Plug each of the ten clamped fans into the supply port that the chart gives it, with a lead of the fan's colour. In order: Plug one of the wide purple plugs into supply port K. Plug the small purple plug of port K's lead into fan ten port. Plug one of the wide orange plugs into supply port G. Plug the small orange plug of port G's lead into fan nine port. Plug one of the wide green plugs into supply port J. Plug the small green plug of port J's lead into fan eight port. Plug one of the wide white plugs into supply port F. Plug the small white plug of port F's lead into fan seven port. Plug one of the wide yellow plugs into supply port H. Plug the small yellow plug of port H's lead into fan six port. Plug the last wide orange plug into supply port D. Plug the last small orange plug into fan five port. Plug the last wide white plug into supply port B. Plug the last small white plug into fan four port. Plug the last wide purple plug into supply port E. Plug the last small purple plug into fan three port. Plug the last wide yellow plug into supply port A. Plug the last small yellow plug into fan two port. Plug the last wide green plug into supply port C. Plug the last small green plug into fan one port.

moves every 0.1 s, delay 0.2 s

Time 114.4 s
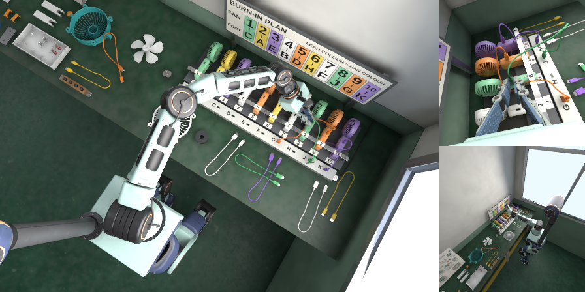C579 R586785330554578467446501416014e470705322

hold
hold
R498493501
R495479503
R492465502501502501500
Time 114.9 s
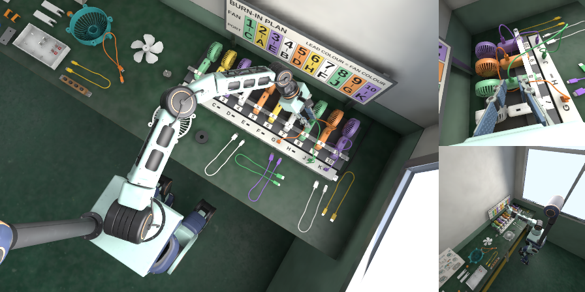C579 R586784330553578467446501416030e470704322

R490458497503505502500
R489461483507512505500
R488471465513521510500
R490480452518527512500
R491485446520529511500e521465474
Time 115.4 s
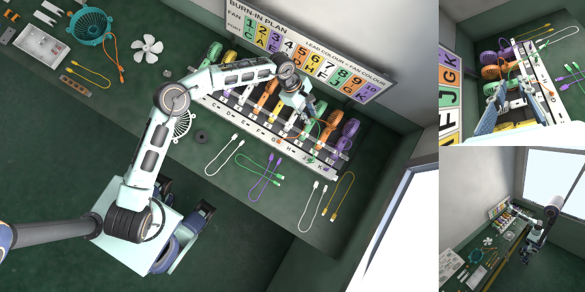C579 R580766327545583468436505423030e469688318

R490489448521528509500e516466473
R491488448522528506500e513463470
R491488447523528503500e509461468
R492488448523527501500e505462466
R494491450523525499500e505464463
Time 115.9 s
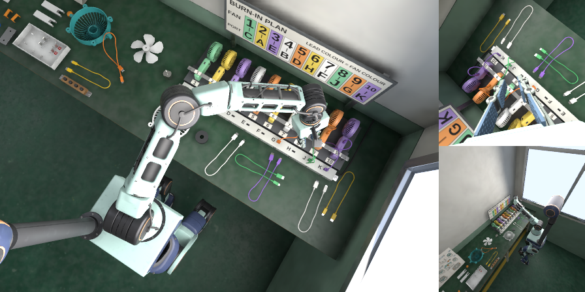C579 R575758299519598488406514469030e477668303

R498495451524524498500e508468459
R505503456526521497500e518477455
R514513463528516497500e531490453
R523525469531513497500e547507450
R531534477533509498500e560528448
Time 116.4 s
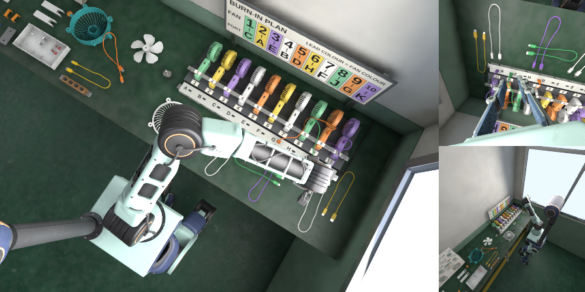C579 R575757274524594525404519520030e485654280

R536541484533506497500e564546447
R537544489532504496500
R530546491527504496500
R518544495518503497500
R507536500510502498500
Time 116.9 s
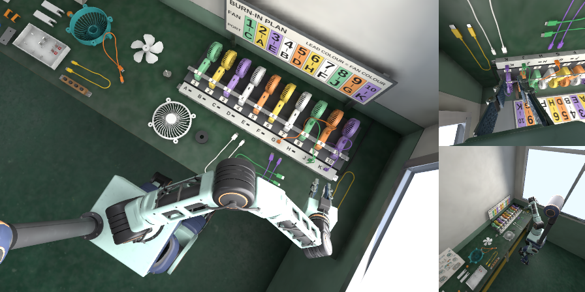C579 R592776264534564569409504541030e515678252

R501525502
R499515502501500499500
R499509502
R499505501
R499503501
